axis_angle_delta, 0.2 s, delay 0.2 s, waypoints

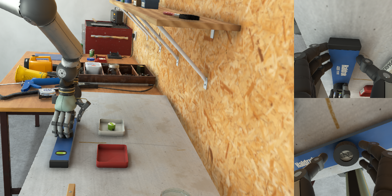R 432 -291 790, 0 0 -100, -60 -80 -1, 71, tips 0 -42 145, 23 40 146, 0 47 146, -23 43 146. L 484 -134 772, -10 -28 -96, 94 -35 0, 53, tips 0 37 145, 23 -36 147, 0 -34 146, -23 -29 146. Base. Camera 147 -1470 1320, 45 84 -30, 89 -45 8

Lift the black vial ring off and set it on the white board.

right position: -0.1 -0.2 0.0; rotation: 0.01 0.01 -1.00 50.5; gripper: 6.9; thumb: 0.0 -0.2 0.0; index: 0.0 0.2 0.0; middle: 0.0 -0.4 0.0; ring: 0.0 -0.1 0.0
left position: 0.1 0.0 -0.2; rotation: 0.99 0.11 -0.09 0.9; gripper: 3.8; thumb: 0.0 -2.8 -0.7; index: 0.0 2.0 -0.5; middle: 0.0 1.9 -0.4; ring: 0.0 0.8 -0.1
base: 0.0 0.0 0.0
